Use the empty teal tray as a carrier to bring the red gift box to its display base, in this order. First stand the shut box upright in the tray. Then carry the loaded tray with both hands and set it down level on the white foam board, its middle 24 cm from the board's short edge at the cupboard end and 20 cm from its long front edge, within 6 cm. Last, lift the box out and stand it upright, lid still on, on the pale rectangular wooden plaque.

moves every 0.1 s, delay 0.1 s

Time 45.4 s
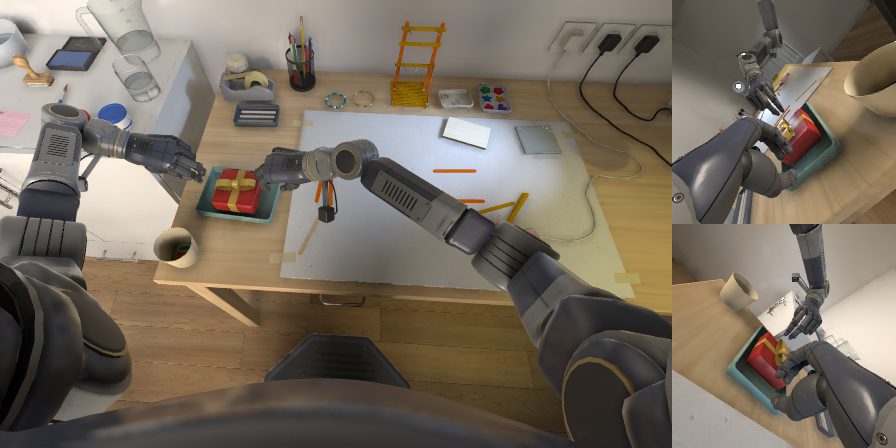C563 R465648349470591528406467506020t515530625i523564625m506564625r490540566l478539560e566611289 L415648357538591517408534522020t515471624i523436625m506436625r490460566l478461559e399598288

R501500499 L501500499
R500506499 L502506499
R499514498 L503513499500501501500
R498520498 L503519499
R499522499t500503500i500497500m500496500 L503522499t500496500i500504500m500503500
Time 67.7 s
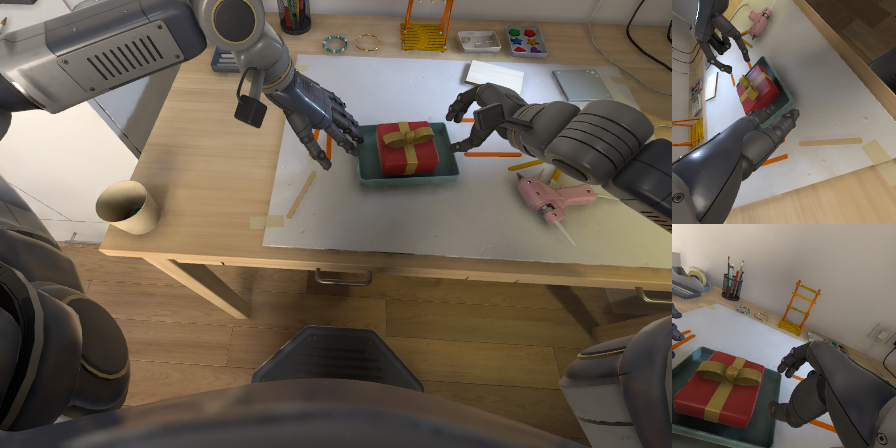C563 R552602346473592529509473596042t515518625i524575625m507575625r490540566l479539559e624568255 L482603339469595509405471489048t568412587i534355595m506343597r477352593l451376582e400552308

R494508499500499500500 L512514498500498501500
R494514499 L515520498500498501500
R495519499 L513522498
R496520499 L509519499
R497517499 L505514500
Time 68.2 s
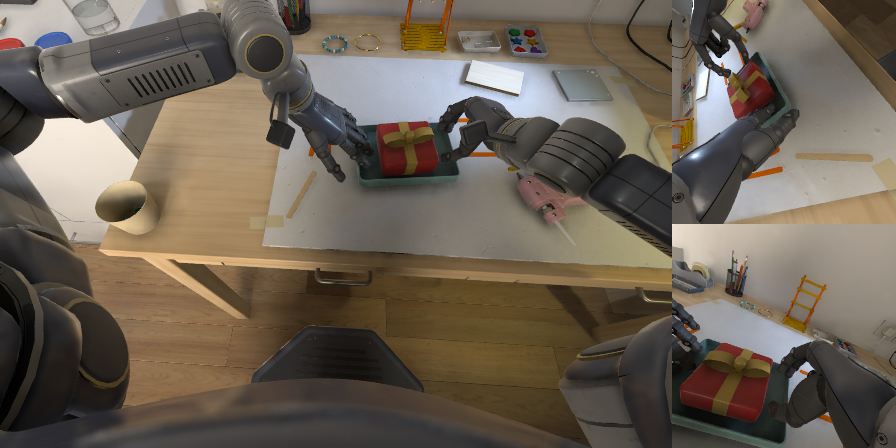C563 R549610346472592528508473596042t515518625i524575625m507575625r490540566l479539559e622576255 L488613339468594508406469486048t568412587i534355595m506343597r477352593l451376582e406556312

R499509499 L502508499
hold
R500500499
hold
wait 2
R499498499 L500501499500500498500
